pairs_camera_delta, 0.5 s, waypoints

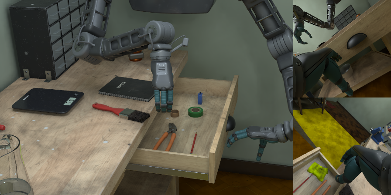R 65 16 1495, 5 79 61, 0 61 -79, 47, tips 15 16 124, 21 78 125, 4 78 125, -12 78 121. L 349 186 1675, -42 75 51, 86 51 -3, 96, tips 15 12 123, 21 -106 124, 4 -106 125, -13 -107 122. Camera 1637, -4 -90 -44

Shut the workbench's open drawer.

R: position x=+1 y=+0 z=+0 thumb thumb_x=+0 thumb_y=+0 thumb_z=+0 index index_x=+0 index_y=+0 index_z=+0 middle middle_x=-1 middle_y=+1 middle_z=-1 ring ring_x=+0 ring_y=-1 ring_z=+0 | L: position x=-37 y=-3 z=+11 rotation rx=+0.0 ry=-0.5 rz=-0.3
